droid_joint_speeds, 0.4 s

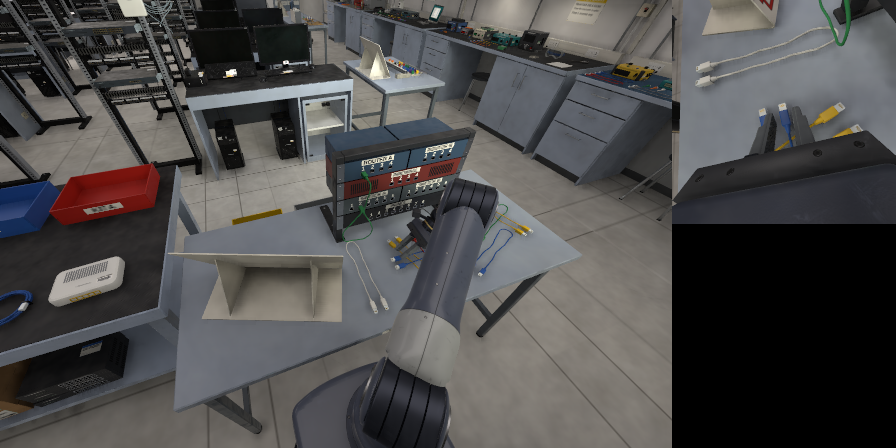R joints 47 73 51 29 89 -144, 478 -290 39, 3 68 -73, 100 -5 0, 26. Torso joints 525. Base. Head -20 45. Camera 18 124 753, 66 -24 -71, -34 -94 0

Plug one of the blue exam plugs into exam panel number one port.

[-0.01, 0.03, 0.00, 0.00, -0.04, -0.04, 0.77, 0.000, 0.000, 0.000, 0.000, 0.00, 0.00]
